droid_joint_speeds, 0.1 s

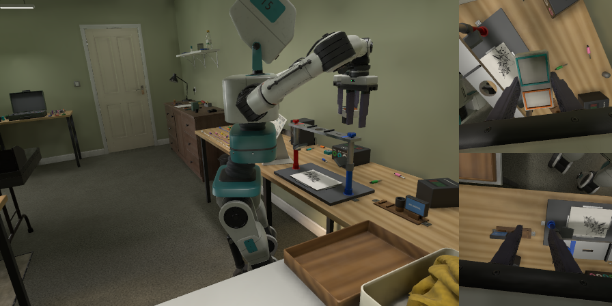R joints 125 34 -105 101 -61 91 39, 420 -139 337, -1 0 -100, -42 91 0, 52. L joints 109 36 -90 90 -75 101 -30, 482 180 326, 0 1 -100, 100 8 1, 58. Torso joints 379. Base. Camera 74 -1229 576, -11 95 -29, 99 9 -7

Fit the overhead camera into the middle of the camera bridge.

[0.01, -0.01, 0.01, -0.02, 0.01, 0.02, -0.01, 0.60, 0.18, 0.16, 0.05, 0.88, 0.27, -0.10, 1.37, 0.63, -0.008, 0.000, 0.000, 0.00]
